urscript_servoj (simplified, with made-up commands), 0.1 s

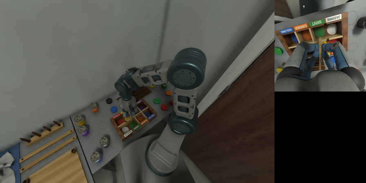R joints 54 -100 9 124 -3 51 -2, 352 84 127, -7 -2 -100, 64 77 -6, 11, tips 0 -15 157, 15 0 158, 0 15 156, -15 0 156. Torso joints 540. Base. Camera 13 139 757, 61 -20 -77, -31 -95 0
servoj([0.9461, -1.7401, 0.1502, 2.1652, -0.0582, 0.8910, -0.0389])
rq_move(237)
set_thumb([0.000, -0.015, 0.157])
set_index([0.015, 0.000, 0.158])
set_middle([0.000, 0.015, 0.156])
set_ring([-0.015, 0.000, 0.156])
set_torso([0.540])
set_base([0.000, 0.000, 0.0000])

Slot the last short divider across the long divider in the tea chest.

servoj([0.9689, -1.8578, 0.1437, 2.1677, -0.0783, 0.9044, -0.0859])
rq_move(255)
set_thumb([0.000, -0.002, 0.151])
set_index([-0.004, -0.001, 0.147])
set_middle([0.001, 0.000, 0.148])
set_ring([0.000, -0.001, 0.148])
set_torso([0.539])
set_base([0.000, 0.000, 0.0003])
